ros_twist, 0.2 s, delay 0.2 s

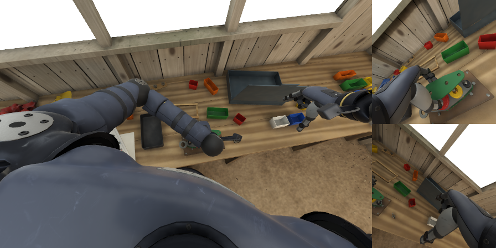R 437 -240 1182, -1 0 -100, 91 42 -1, 71, tips 15 -12 123, 16 104 124, 6 44 75, -10 40 66, -21 39 60. L 348 18 952, 0 0 -100, -87 -49 0, 51, tips 15 -14 125, 24 -79 125, 7 -81 125, -10 -43 56, -22 -42 51. Base. Head 20 66. Camera 107 20 1587, 38 14 -91, 33 -94 0

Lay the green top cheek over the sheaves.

right_twist: {linear: {x: 0.000, y: 0.000, z: 0.000}, angular: {x: 0.00, y: 0.00, z: 0.00}}
right_gripper: {position: 0.070}
right_thumb: {thumb_x: 0.000, thumb_y: 0.000, thumb_z: 0.000}
right_index: {index_x: 0.000, index_y: 0.000, index_z: 0.000}
right_middle: {middle_x: 0.000, middle_y: 0.000, middle_z: 0.000}
right_ring: {ring_x: 0.000, ring_y: 0.000, ring_z: 0.000}
right_little: {little_x: 0.000, little_y: 0.000, little_z: 0.000}
left_twist: {linear: {x: -0.004, y: 0.001, z: -0.027}, angular: {x: 0.00, y: 0.00, z: 0.00}}
left_gripper: {position: 0.036}
left_thumb: {thumb_x: 0.000, thumb_y: 0.000, thumb_z: 0.000}
left_index: {index_x: 0.000, index_y: 0.000, index_z: 0.000}
left_middle: {middle_x: 0.000, middle_y: 0.000, middle_z: 0.000}
left_ring: {ring_x: 0.000, ring_y: 0.000, ring_z: 0.000}
left_little: {little_x: 0.000, little_y: 0.000, little_z: 0.000}
cmd_vel: {linear: {x: 0.000, y: 0.000}, angular: {z: 0.00}}
head: {pan: 0.00, tilt: 0.00}
